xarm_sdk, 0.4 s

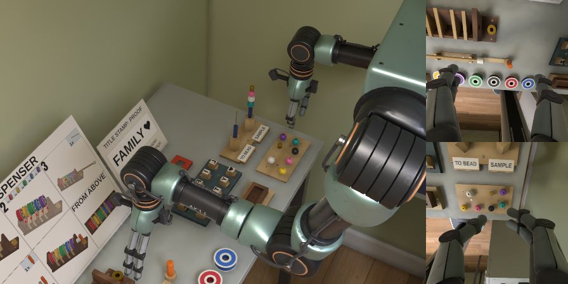R 376 -386 924, 0 0 -100, 6 -100 0, 34, tips 0 -26 146, 12 25 147, -12 25 147. L 486 175 971, 0 0 -100, 0 -100 0, 126, tips 0 75 145, 12 -74 147, -12 -74 147. Base. Camera 15 868 2127, 30 -63 -71, -89 -45 2
right.set_servo_cartesian([376.1, -385.7, 924.3, -180.0, 0.2, 3.2])
right.set_gripper_position(231)
right.move_thumb(0.0, -26.4, 145.7)
right.move_index(11.5, 24.9, 146.5)
right.move_middle(-11.5, 24.9, 146.5)
left.set_servo_cartesian([486.5, 174.6, 970.8, -180.0, 0.1, 0.0])
left.set_gripper_position(850)
left.move_thumb(0.0, 75.1, 145.4)
left.move_index(11.5, -74.1, 146.5)
left.move_middle(-11.5, -74.1, 146.5)
base.move(0.0, 0.0, 0.0)

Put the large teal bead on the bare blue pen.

right.set_servo_cartesian([372.7, -393.5, 906.3, -179.9, 0.0, -24.6])
right.set_gripper_position(230)
right.move_thumb(0.0, -26.4, 145.8)
right.move_index(11.5, 24.7, 146.9)
right.move_middle(-11.5, 24.7, 146.9)
left.set_servo_cartesian([486.8, 174.7, 970.6, -180.0, 0.1, 0.0])
base.move(0.0, 0.1, 0.0)
